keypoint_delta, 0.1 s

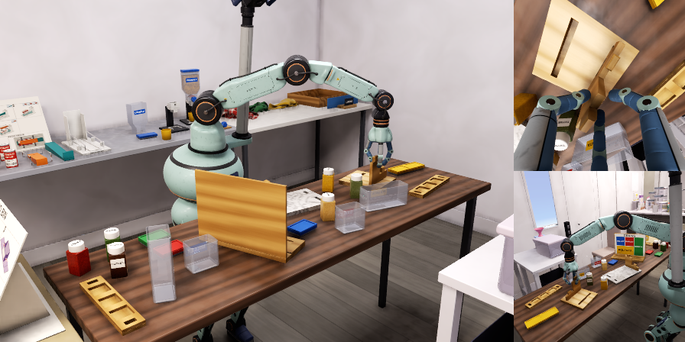R 474 566 1796, 0 100 0, 78 0 -63, 32, tips 0 -24 147, 21 12 146, -20 12 147. Base. Camera 1470, -1 31 95, 100 2 0

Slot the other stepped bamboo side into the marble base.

R500504500505501496494501505t500503499i498499499m503499499 B500500500
